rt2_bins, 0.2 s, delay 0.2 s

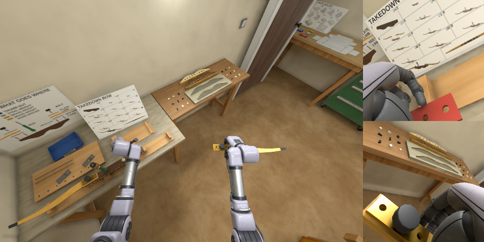R 515 -280 205, 0 0 -100, 100 0 0, 33, tips 15 23 124, 23 71 125, 5 71 125, -12 43 56, -28 40 51. L 534 358 165, -1 0 -100, -69 -72 0, 18, tips 15 -24 108, 23 -68 110, 5 -45 64, -12 -42 57, -28 -39 52. Base. Head 0 58. Camera 229 -1 968, 53 0 -85, 0 -100 0

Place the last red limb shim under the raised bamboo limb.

0 128 128 128 128 128 128 208 128 128 128 128 128 128 128 128 128 128 128 128 128 128 128 128 128 128 128 128 128 246 128 128 128 128 128 128 128 128 128 128 128 128 128 128 128 128 128 128 128 128
